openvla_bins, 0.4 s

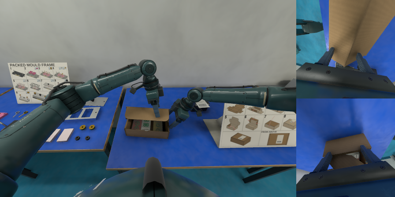R 128 121 573, -43 67 61, -7 65 -76, 90. L 46 56 489, 24 85 46, 8 -49 87, 70. Base. Head 2 40. Camera 545, 0 -77 -64

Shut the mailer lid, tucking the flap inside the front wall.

128 128 128 128 128 128 209 128 152 146 177 130 125 161 128 128 128 128 128
